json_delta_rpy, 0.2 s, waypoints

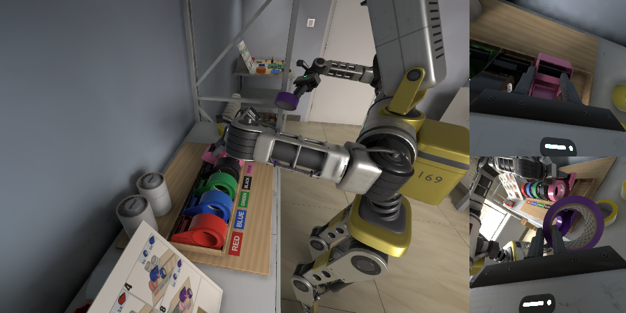R 408 -251 260, 11 88 -46, 88 -31 -37, 17. L 585 121 109, 60 26 -76, 45 -89 5, 50. Base. Camera 115 680 605, 45 -67 -59, -83 -56 1

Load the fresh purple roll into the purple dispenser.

{"right": {"position": {"x": -0.3, "y": 0.1, "z": 0.5}, "rotation": {"roll": 0.1, "pitch": -0.1, "yaw": 0.0}, "grip": 0.00}, "left": {"position": {"x": 2.5, "y": 1.8, "z": -11.1}, "rotation": {"roll": -2.8, "pitch": 6.6, "yaw": -0.2}, "grip": 0.27}}
